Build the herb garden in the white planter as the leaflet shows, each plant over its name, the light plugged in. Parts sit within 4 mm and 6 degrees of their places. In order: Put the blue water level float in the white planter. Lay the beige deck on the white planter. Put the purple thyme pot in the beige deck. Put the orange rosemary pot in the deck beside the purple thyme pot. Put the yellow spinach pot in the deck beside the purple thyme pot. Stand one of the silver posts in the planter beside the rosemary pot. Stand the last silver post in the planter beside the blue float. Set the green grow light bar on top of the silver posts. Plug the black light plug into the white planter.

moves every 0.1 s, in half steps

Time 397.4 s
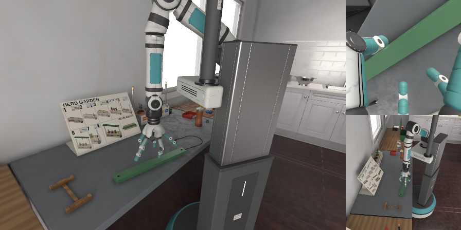C520 R480616440500600500438500578085t500449647i613464629m530541647r470540647l388464629e493452442

hold
hold
hold
hold
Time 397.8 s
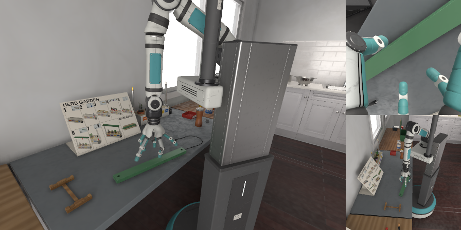C520 R480616440500600500438500578085t500449647i613464629m530541647r470540647l388464629e493452442

R502500502
hold
hold
hold
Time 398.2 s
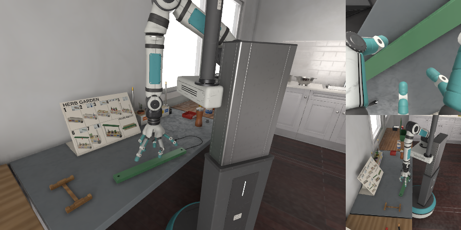C520 R480616440500600500438500578085t500449647i613464629m530541647r470540647l388464629e493452442

R502514500500500500500t500504500m498497500r503497500
R502528500t500505500m497496500r503496500
R502530502t500505500m497496500r503496500
R502524502t500505500m497496500r503496500
